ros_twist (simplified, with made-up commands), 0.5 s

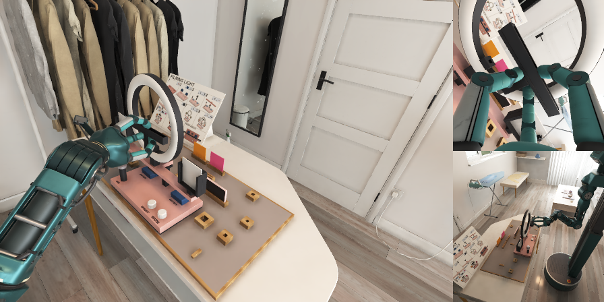R 463 204 296, 94 32 -9, 32 -81 49, 20, tips 0 -16 152, 19 11 152, -14 8 152. Base. Camera 193 -314 595, 65 56 -51, 70 -71 11

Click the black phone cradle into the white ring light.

twist: {linear: {x: 0.096, y: 0.096, z: -0.019}, angular: {x: -0.01, y: 0.00, z: -0.03}}
gripper: {position: 0.005}
thumb: {thumb_x: 0.000, thumb_y: 0.000, thumb_z: 0.000}
index: {index_x: 0.000, index_y: 0.000, index_z: 0.000}
middle: {middle_x: 0.000, middle_y: -0.002, middle_z: 0.000}
cmd_vel: {linear: {x: 0.000, y: 0.000}, angular: {z: 0.000}}
